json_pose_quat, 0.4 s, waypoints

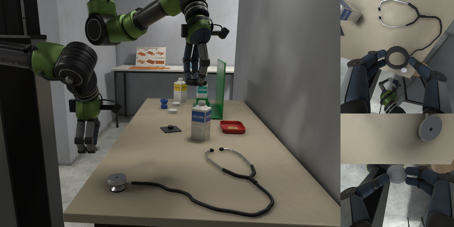R 292 -29 71, 0 1 -100, 54 -84 -1, 30, tips 0 -24 129, 12 23 130, -12 23 130. L 500 150 253, 0 0 -100, 71 -71 0, 46, tips 0 32 145, 12 -31 147, -12 -31 146. Base. Camera 812 -499 344, -50 83 -25, 86 52 1
{"right": {"position": [0.292, -0.029, 0.071], "rotation": [0.004, -0.959, -0.284, 0.000], "gripper": 0.030, "thumb": [0.000, -0.024, 0.129], "index": [0.012, 0.023, 0.130], "middle": [-0.012, 0.023, 0.130]}, "left": {"position": [0.500, 0.150, 0.253], "rotation": [0.000, -0.924, -0.382, 0.001], "gripper": 0.046, "thumb": [0.000, 0.032, 0.145], "index": [0.012, -0.031, 0.147], "middle": [-0.012, -0.031, 0.146]}, "base": [0.000, 0.000, 0.000]}

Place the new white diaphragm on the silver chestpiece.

{"right": {"position": [0.371, -0.064, 0.077], "rotation": [-0.001, -0.970, -0.244, -0.002], "gripper": 0.015, "thumb": [0.000, -0.021, 0.128], "index": [0.012, 0.021, 0.129], "middle": [-0.012, 0.020, 0.129]}, "left": {"gripper": 0.031, "thumb": [0.000, 0.019, 0.142], "index": [0.012, -0.020, 0.145], "middle": [-0.012, -0.020, 0.144]}}
